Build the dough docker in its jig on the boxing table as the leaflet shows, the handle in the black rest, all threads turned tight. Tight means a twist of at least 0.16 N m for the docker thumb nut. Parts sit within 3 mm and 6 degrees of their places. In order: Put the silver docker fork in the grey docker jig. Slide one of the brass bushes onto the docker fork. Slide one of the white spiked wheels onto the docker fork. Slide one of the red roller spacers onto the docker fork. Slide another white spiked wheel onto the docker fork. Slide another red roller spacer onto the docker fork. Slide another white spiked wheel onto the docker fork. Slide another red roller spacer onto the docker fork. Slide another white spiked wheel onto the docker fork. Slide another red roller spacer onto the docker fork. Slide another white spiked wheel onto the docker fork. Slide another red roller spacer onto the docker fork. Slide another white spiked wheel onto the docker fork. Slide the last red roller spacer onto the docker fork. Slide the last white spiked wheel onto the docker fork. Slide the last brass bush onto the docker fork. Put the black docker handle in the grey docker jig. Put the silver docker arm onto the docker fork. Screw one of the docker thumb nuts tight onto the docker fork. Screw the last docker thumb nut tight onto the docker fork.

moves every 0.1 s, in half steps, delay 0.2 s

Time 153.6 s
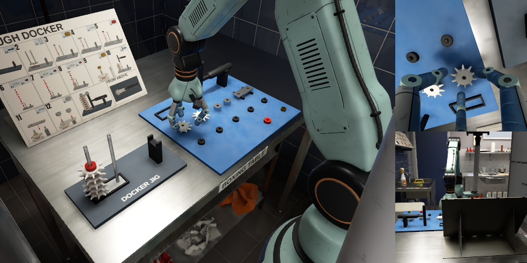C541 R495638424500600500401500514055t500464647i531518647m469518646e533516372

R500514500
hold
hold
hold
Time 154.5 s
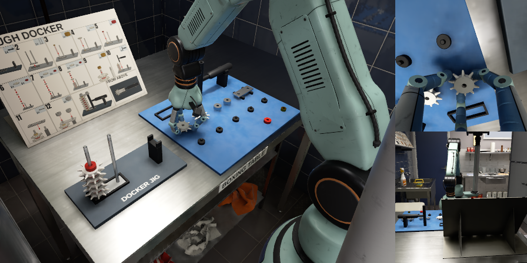C541 R495643424500600500401500514038t500475647i524514647m475513647e531518375

Ri494498497m505498497
R500492500t500505498i491496497m508497497
R501476498t500504499
R497448493
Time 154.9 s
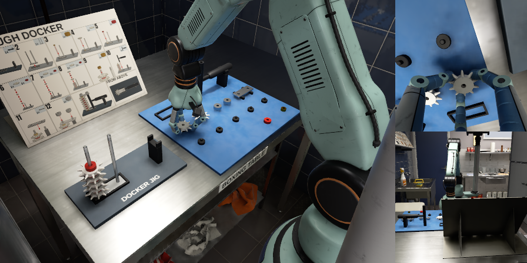C541 R494643424500600500401500514035t500477646i523512647m476512646e531518375

R488418485
R471406467m507498498
R450414444
R435422427
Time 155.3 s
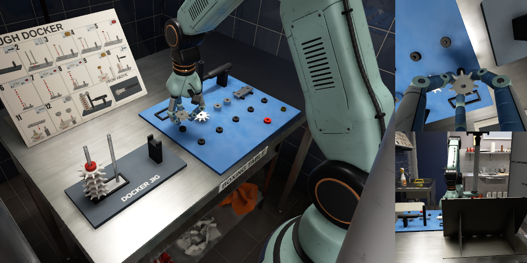C541 R493630422500600500401500514032t500479645i523511646m477512646e535514369

R432424421
R430426420
R429432419
R427442418
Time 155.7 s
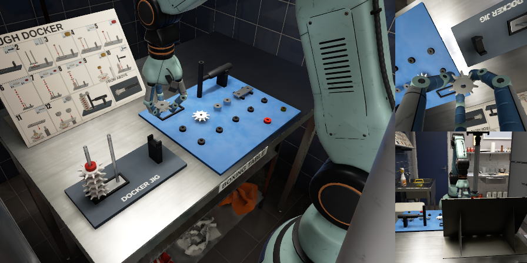C541 R479612406500600501401500514032t500479645i523511646m477511646e537508357

R427456418
R427470418
R429482419
R428490420
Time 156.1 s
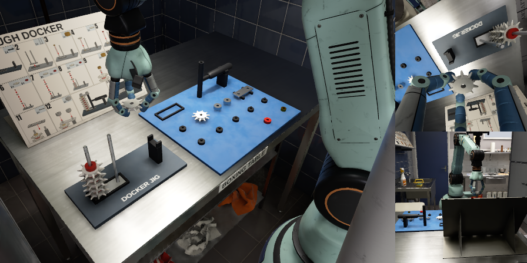C541 R464600388500600501401500514032t500479645i523511646m477511646e536506350

R431496422499500502500
R442500434
R462502456
R477502476
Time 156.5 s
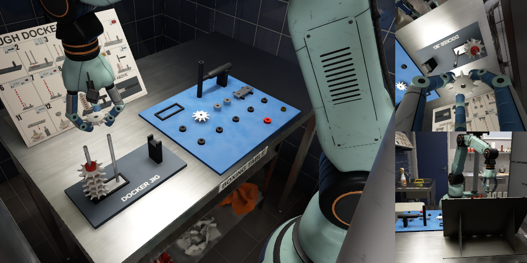C541 R449598371500600501401500514032t500479645i523511646m477511646e529508347

R489500488
R494500494
hold
R498500499
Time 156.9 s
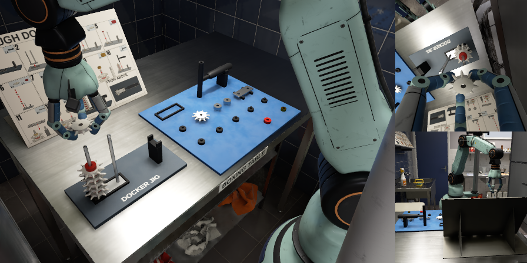C541 R444599366500600500401500514032t500479645i523511646m477511646e525510346

hold
hold
R506508487
R511516476
R511520472
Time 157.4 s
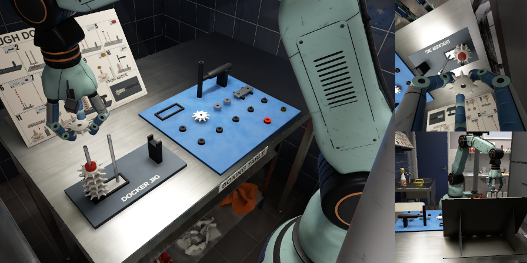C541 R444599365500600500401500514032t500479645i523511646m477511646e525510346

R509522475
R506518483
R503514495
R501512503
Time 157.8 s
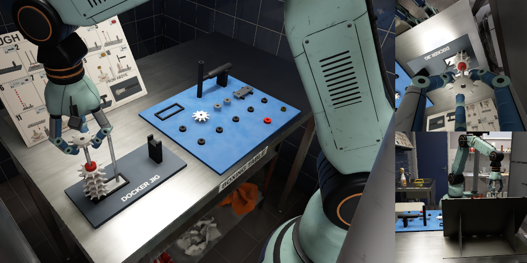C541 R446603359500600500401500514032t500479645i523511646m477511646e526509344

R500516504
R499528502
R500542500
R500556500
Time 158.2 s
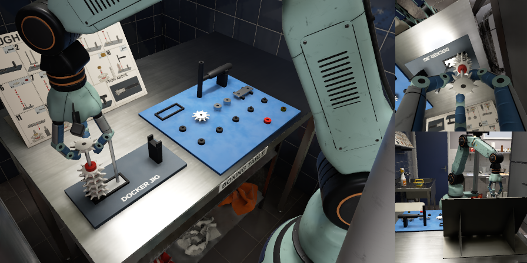C541 R446607360500600500401500514032t500479645i523511646m477511646e526510344

R500562500
R500542500
hold
hold
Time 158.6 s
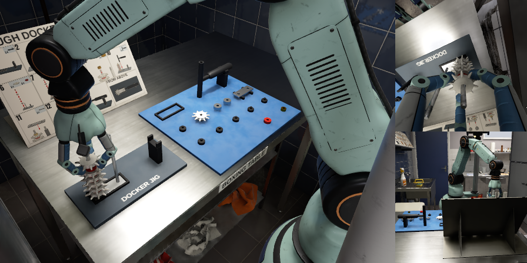C541 R446619359500600500401500514032t500479645i523511646m477511646e521512345

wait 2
Ri493498498
Rt500497500i497500499m503500499
Rt500490501i504504500m496504500
Rt500485501i509507500m492507500
